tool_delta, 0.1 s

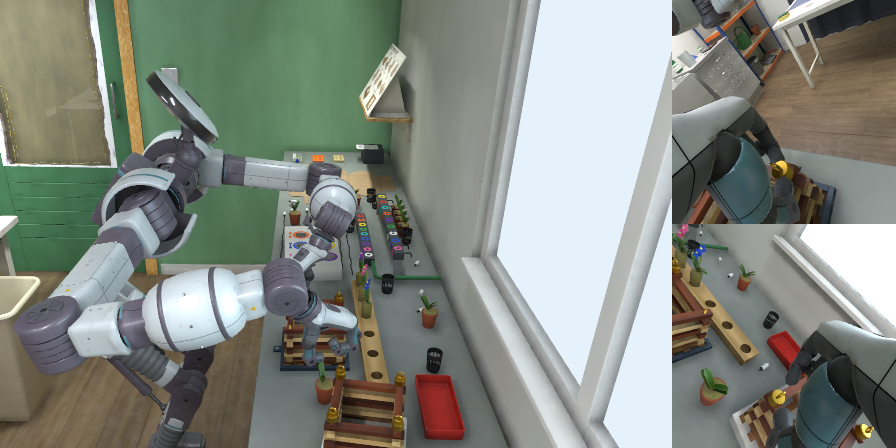R 17 777 984, 1 100 0, 88 0 47, 19, tips 24 31 133, 25 86 136, 9 54 93. L -90 859 1334, -3 100 -2, 71 4 70, 8, tips 25 -38 133, 26 -77 135, 9 -56 79. Base. Camera 976, 1 42 91, 100 -3 0

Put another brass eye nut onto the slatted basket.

R500500500500500500501t500500500i500501500m500500500 L501498500501502524492t500495498i501506498m500500500 B500500500
